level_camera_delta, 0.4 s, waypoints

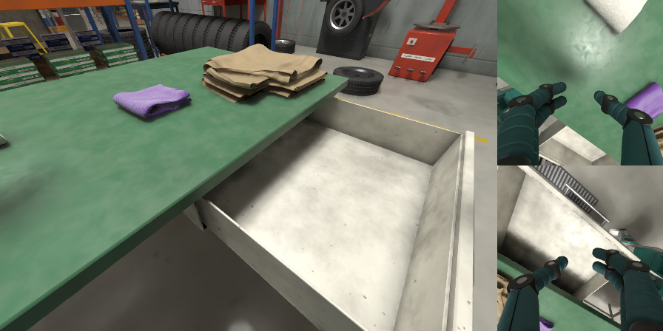R 300 70 179, -6 99 10, -1 10 -100, 36, tips 0 -27 145, 12 26 147, -12 26 147. L -344 59 203, 3 100 2, -5 -2 100, 41, tips 0 30 146, 12 -28 147, -12 -28 146. Base. Head 0 43. Camera 1040, 0 68 73, 100 0 0

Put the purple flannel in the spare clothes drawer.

R500500500500500500501t500500500i500501500m500501500 L503502517502507500504t500502500i500498500m500497500
